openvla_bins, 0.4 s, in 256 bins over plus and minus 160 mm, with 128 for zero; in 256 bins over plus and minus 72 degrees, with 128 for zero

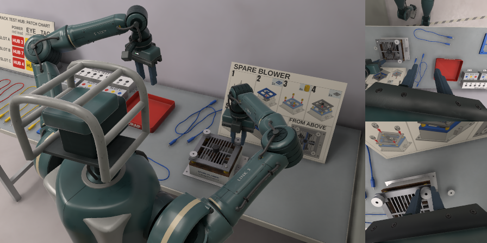R 201 68 1206, 7 75 66, 91 23 -34, 24. L -115 -142 1101, 8 74 66, -78 -36 51, 42. Base. Camera 968, -7 -75 -66

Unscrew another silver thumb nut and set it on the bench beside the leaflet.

128 128 128 123 68 73 36 128 128 128 128 128 128 98 128 128 128
